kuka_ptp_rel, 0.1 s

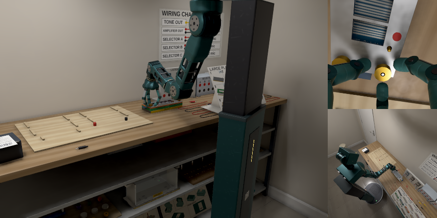R joints 21 20 95 -9 -76 -168, 514 -184 57, 0 0 -100, -83 56 -1, 38, tips 0 -27 152, 23 13 152, -24 14 152. Torso joints 743. Base. Camera -476 1026 503, 57 -77 -29, -80 -60 2

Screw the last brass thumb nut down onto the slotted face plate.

PTP_REL {A1 -0.06, A2 0.00, A3 0.12, A4 -0.04, A5 -0.12, A6 0.04}
GRIP(32.1)
SET_thumb({thumb_x 0.0, thumb_y 2.1, thumb_z 0.3})
SET_index({index_x -2.3, index_y -1.1, index_z 0.2})
SET_middle({middle_x 1.8, middle_y -0.9, middle_z 0.0})
